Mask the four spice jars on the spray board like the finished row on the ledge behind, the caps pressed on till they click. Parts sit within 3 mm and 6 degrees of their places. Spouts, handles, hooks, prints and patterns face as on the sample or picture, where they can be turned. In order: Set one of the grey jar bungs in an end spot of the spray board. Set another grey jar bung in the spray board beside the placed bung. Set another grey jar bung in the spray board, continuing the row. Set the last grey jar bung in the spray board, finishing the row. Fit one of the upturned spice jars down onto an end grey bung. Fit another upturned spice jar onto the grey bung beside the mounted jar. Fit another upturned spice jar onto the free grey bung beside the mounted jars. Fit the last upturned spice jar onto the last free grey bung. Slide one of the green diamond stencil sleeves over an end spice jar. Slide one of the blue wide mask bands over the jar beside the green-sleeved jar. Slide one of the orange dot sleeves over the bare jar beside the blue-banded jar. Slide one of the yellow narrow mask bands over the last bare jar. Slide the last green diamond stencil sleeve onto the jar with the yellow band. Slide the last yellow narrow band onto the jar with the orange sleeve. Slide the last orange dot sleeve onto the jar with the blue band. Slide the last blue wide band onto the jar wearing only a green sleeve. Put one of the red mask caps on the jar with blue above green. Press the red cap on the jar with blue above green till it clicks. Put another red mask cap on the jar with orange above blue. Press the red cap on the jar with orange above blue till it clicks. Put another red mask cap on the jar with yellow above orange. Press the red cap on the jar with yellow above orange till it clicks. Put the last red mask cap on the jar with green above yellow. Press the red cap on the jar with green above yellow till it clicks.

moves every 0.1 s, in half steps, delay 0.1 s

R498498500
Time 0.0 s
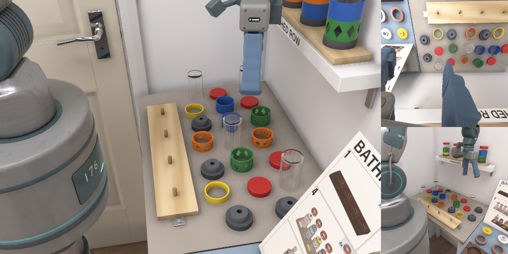C536 R526589411500600500516500599090e447470411

R492498499
R483498497
R475498496
R469496495
R469496495
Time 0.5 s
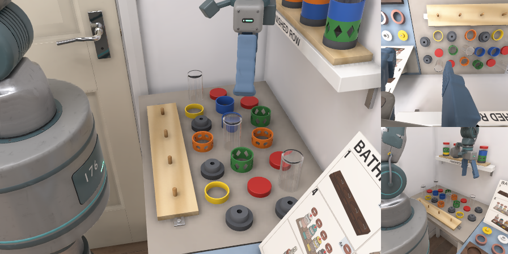C536 R522589411500600500516500599090e445469411

R477498496
R488498498
R494498499
hold
hold
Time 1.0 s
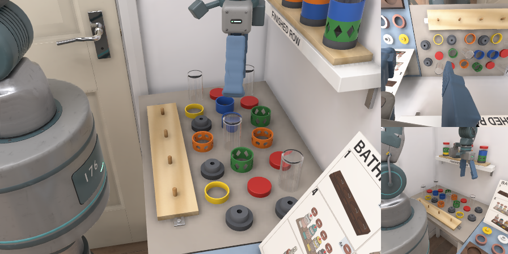C536 R518589410500600500516500599090e442468410

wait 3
R496496499
hold
R496496501
hold
hold
E498502
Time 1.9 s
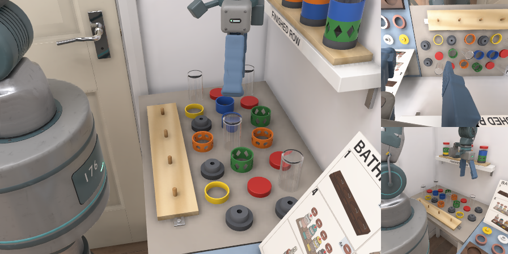C536 R518588410500600500516500599090e441468410

E483511
E457527
E425548
E394569
E368586
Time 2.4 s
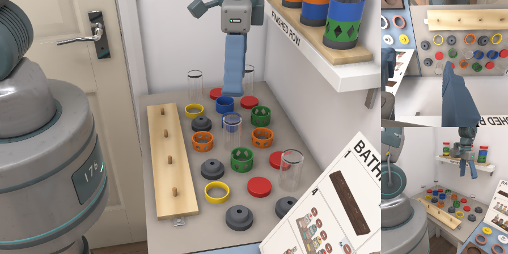C536 R518588410500600500516500599090e441468410

E351597
E343601
E346599
E360591
E383576
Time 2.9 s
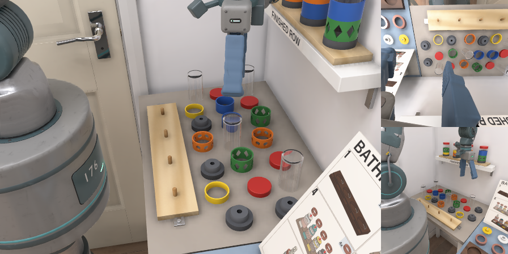C536 R518588410500600500516500599090e441468410

E414556
E448533
hold
hold
hold
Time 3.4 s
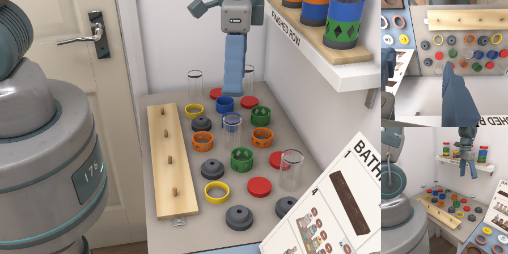C536 R518588410500600500516500599090e441468410

hold
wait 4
R498496498
Re496510499
Re492516499
Re492518499
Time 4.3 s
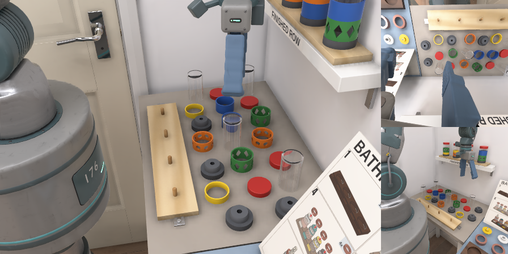C536 R518588410500600500516500599090e441468410

Re492516499
Re490520500
Re488524500
Re488528500
R498496500e486530500
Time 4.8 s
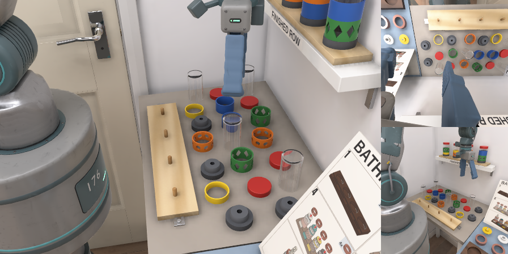C536 R518588410500600500516500599090e437473410

Re486534500
Re486536500
Re486538500
Re486538500
Re488538500
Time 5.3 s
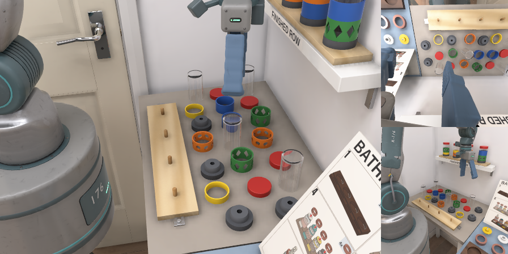C536 R518588410500600500516500599090e433482410

Re488538500
Re490540500
Re490540500
Re492540499
Re492540499
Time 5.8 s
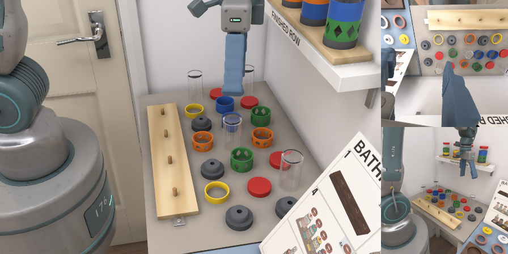C536 R518588410500600500516500599090e428492410

Re492540499
Re494540499
Re496540501
R500500500e496540501
Re498540500
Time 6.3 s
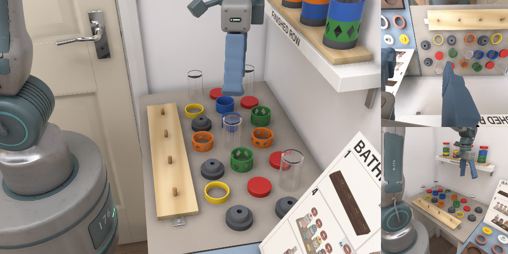C536 R518588410500600500516500599090e425503410

Re496540501
Re496540501
Re498540500
Re500534500
Re500528500
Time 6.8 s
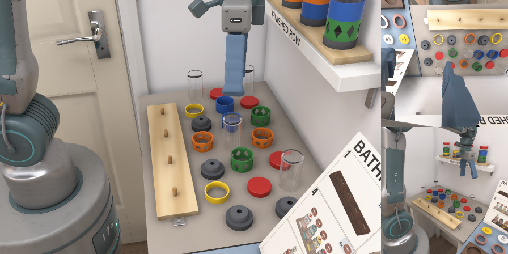C536 R518588410500600500516500599090e424513410

Re502522500
hold
Re502512500
hold
hold
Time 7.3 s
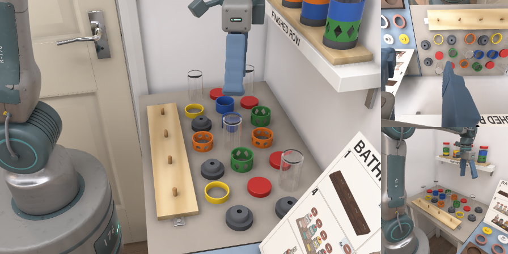C536 R518588410500600500516500599090e424518410

hold
hold
R502500498500498498475
R505500495502492498500
R513516490501484496500
R522538484503478491500
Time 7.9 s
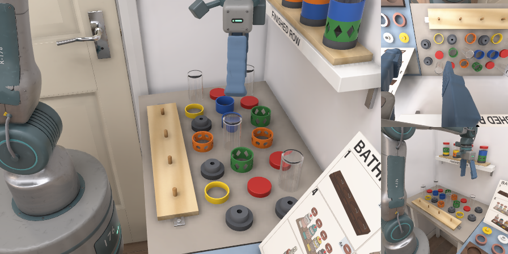C536 R519588410501600500514499599071e424519410

R529558479502472490500
R533570477504468489500
R537578476504466489500
R536580476506466489500
R533580477507466488500
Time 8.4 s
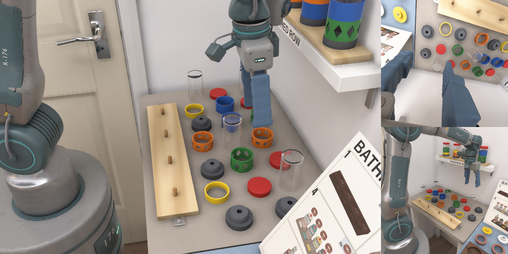C536 R527604405508600505487496599065e430520408

R533582476506466489500
R533582475508466490500
R534584475508466491500
R533584475508468491500
R529582478507472492500
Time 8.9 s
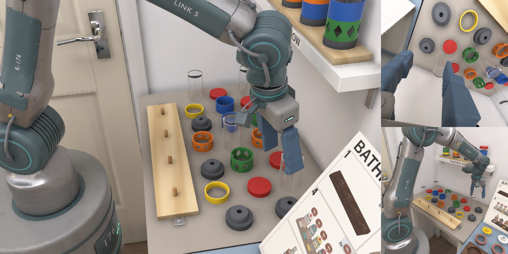C536 R537627398514598516456492589065e443525403

R520570484505480493500
R514556487503486494500
R506538494502492496500
R502524498500496498500
R500512500
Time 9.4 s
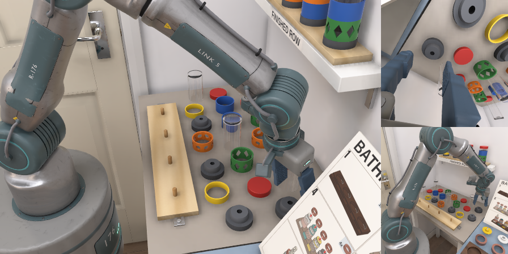C536 R543645394515596523440490580065e455531398

hold
hold
R498498500
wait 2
R498508500
R496520500
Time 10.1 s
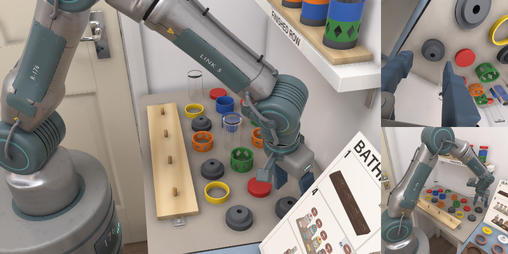C536 R543647394515596523440491579065e456532398

R498532500
R500536500
R500532500
R498522498
R498512498
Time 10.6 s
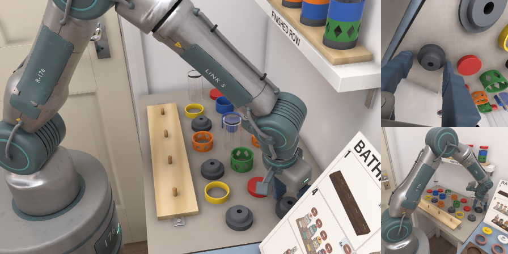C536 R543656394515596523440491579065e460535397

R500504500500500500486
hold
R500498498
hold
hold
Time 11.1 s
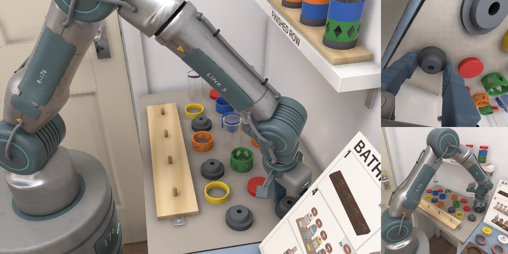C536 R543657393515596523440491579056e462535396

R498496502500500500494
hold
hold
hold
R498486500
R496474500
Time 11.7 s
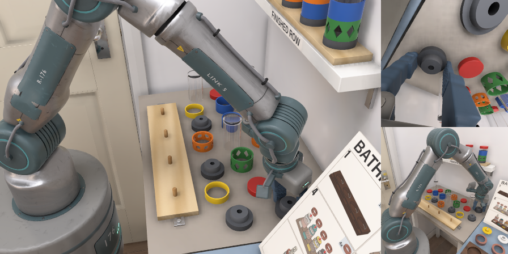C536 R543657393515596523440490579055e462535396

R480464502500496500500
R460458507500490500500
R434460510500484500500
R412464513500480500500
R402470515500478500500
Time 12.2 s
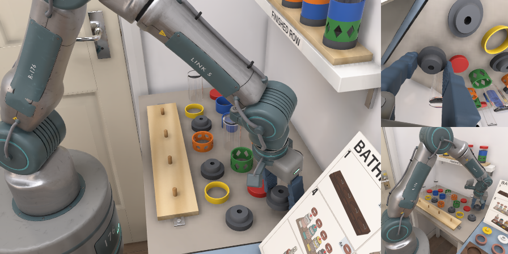C536 R536648394514596524435491575055e453530398

R398474516500478502500
R396480518500476502500
R397482516500476502500
R396484514500476502500
R395486515502476502500
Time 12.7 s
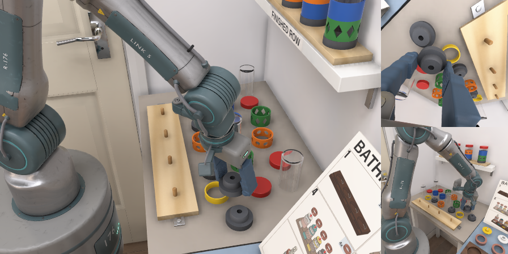C536 R509642398510596526421492560055e432521403

R397490516502476502500
R404496514500476502500
R418502511499480502500
R438508509499486502500
R461512507499492502500
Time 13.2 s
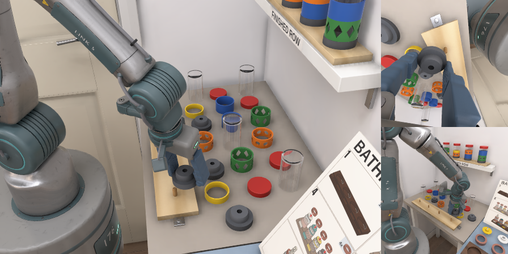C536 R484641402504596527410492542055e413518408

R479514504499494502500
R491508500
R496504500
hold
hold
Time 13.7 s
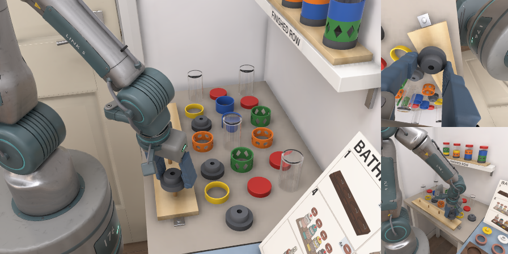C536 R478644403502596527408491538055e412518408

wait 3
R500506500
R500514500
R500518500
R497518501
R497518501
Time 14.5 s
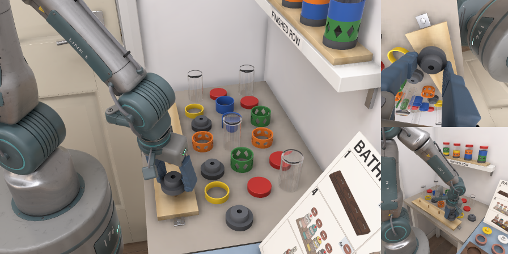C536 R478647403501596527408490538055e414518407

R497518501
R498520499
R498520499
R497514501
R497508501
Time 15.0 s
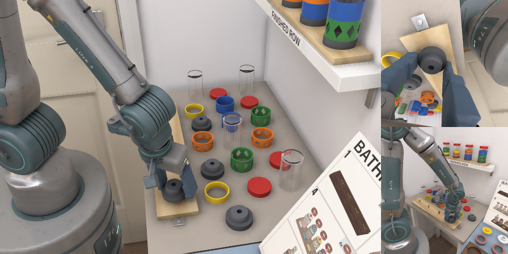C536 R478653403502596527408491538055e419518405

hold
hold
R497500501500500500510
R497500501500500500509
hold
hold
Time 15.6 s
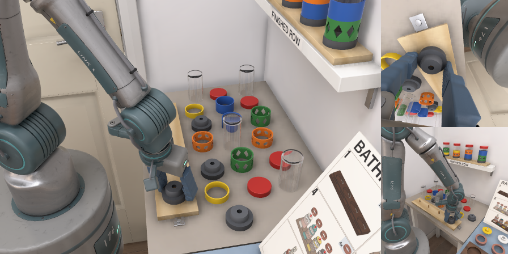C536 R478654403502596527408491538061e420519405

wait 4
R497496501
R495492502
R495484502
R497476501
R504464497
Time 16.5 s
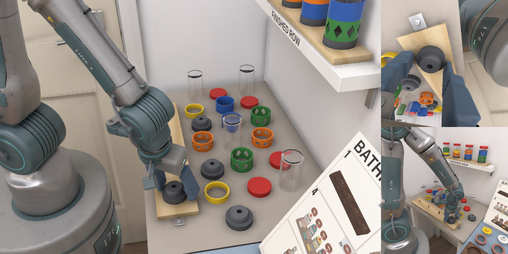C536 R478653403502596527408491538065e419518406

R513458493497500501500
R535466480493500505500
R560478468487500506500
R578490458484500507500
R582494453483500507500
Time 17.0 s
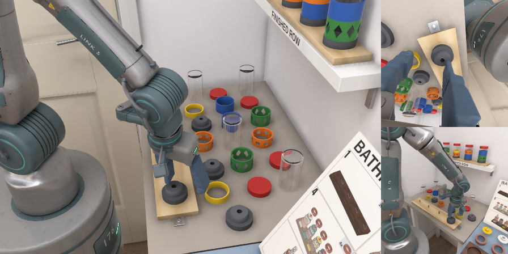C536 R485644399499597522408490539065e419518406

R583500453483500507500
R577504456484500506500
R564508464486500505500
R548510472488500504500
R530510482
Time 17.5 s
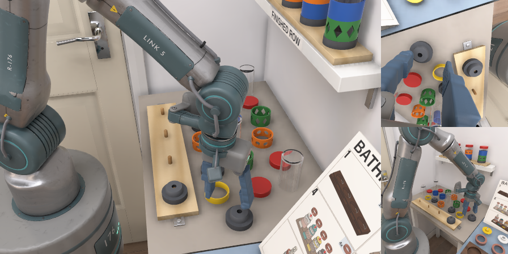C536 R506645387492599508409489540065e439523401

R515510491496500500500
R505506496
hold
hold
hold
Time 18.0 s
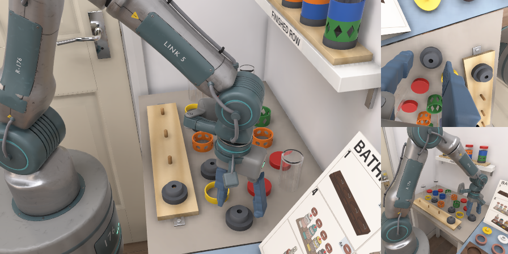C536 R511648384491599504409490541065e444525400

hold
R499510502
R497522500
R500532500
R500536500
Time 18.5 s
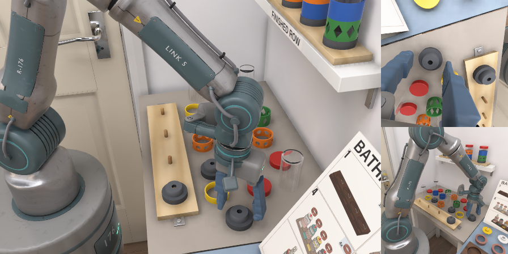C536 R511651384491600504409490541065e445526400

R500534500
R498524499
R498512499
R499504502498500499486
hold
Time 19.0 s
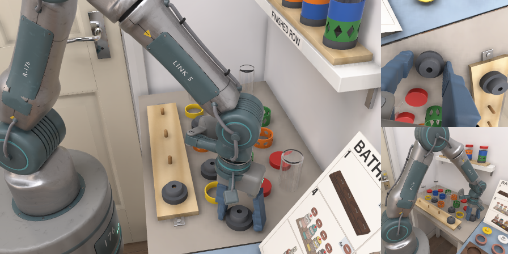C536 R511658384491599504409490541065e450528399

R500498500
hold
hold
R500498500500500500493
hold
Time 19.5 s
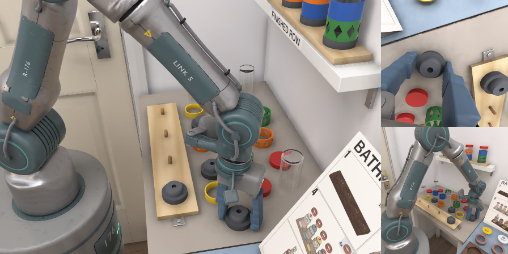C536 R511658384491600504409490541057e450529399

R499498502500500500504
hold
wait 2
R498486499
R496472502
R485460516500502500500
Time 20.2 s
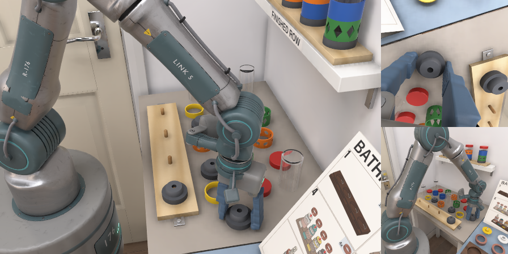C536 R512657384491600504409490541057e450528399

R470456535500506500500
R453456555500510500500
R440462573502512501500
R434470580502512501500
R430474583502512501500
